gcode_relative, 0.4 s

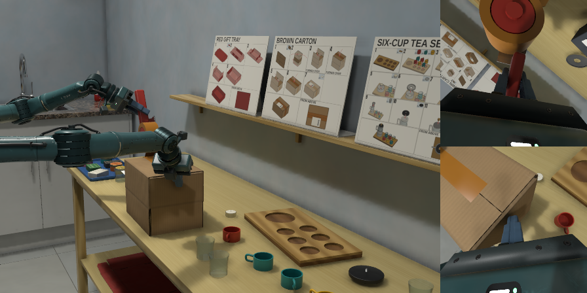R 681 -46 172, 35 54 -77, 84 -54 1, 0. L 658 321 337, 84 -18 -52, -11 87 -48, 22. Base. Camera 264 -1509 616, 35 91 -21, 94 -35 1

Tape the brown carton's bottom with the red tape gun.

T2 G91 G1 X1.2 Y-4.2 Z1.3 A1.0 B0.3 C0.0 S0.2
